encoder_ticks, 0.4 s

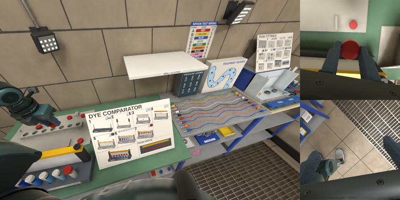R joints -67 48 20 135 -149 52 -152, 201 -368 863, 33 1 -94, -2 -100 -1, 110. L joints 66 113 -80 119 85 -63 30, 295 524 1042, 22 9 -97, 34 -94 -1, 31. Torso joints 501. Base. Head 15 40. Camera 111 22 1438, 74 20 -64, 26 -97 0
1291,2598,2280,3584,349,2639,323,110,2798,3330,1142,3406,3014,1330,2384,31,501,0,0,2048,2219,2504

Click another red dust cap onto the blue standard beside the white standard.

1293,2598,2277,3582,348,2639,323,110,2830,3536,1039,3574,3072,1411,2042,0,502,0,0,2048,2219,2505
